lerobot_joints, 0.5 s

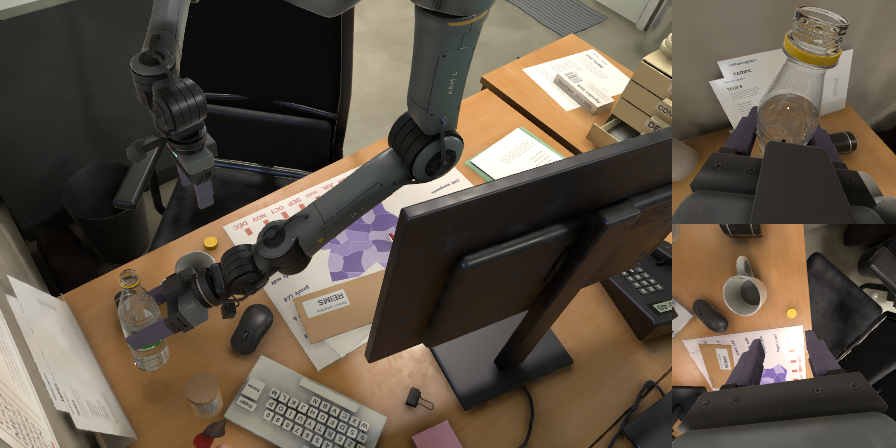R joints -26 16 -29 121 -38 -90 -87, 181 -97 947, 0 0 -100, -38 -92 0, 58. L joints -6 7 -34 74 -5 3 -14, 438 -23 890, 72 -58 -38, -68 -69 -23, 66. Torso joints 650. Base. Camera 676 448 1765, -55 -27 -79, -52 85 7
{"right_j1.pos": -26.5, "right_j2.pos": 16.0, "right_j3.pos": -29.2, "right_j4.pos": 120.8, "right_j5.pos": -37.5, "right_j6.pos": -90.2, "right_j7.pos": -86.9, "right_grip.pos": 62, "left_j1.pos": -6.1, "left_j2.pos": 7.4, "left_j3.pos": -34.0, "left_j4.pos": 73.6, "left_j5.pos": -5.0, "left_j6.pos": 3.3, "left_j7.pos": -13.8, "left_grip.pos": 70, "t1.pos": 650.4, "forward.pos": 0.0, "left.pos": 0.0, "turn_left.pos": 0.0}

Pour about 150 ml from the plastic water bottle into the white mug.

{"right_j1.pos": -26.4, "right_j2.pos": 16.0, "right_j3.pos": -29.2, "right_j4.pos": 120.8, "right_j5.pos": -37.5, "right_j6.pos": -90.2, "right_j7.pos": -86.9, "right_grip.pos": 62, "left_j1.pos": -3.4, "left_j2.pos": 14.3, "left_j3.pos": -41.1, "left_j4.pos": 74.3, "left_j5.pos": -7.1, "left_j6.pos": 6.3, "left_j7.pos": -25.4, "left_grip.pos": 60, "t1.pos": 650.6, "forward.pos": -0.2, "left.pos": 0.2, "turn_left.pos": 0.0}
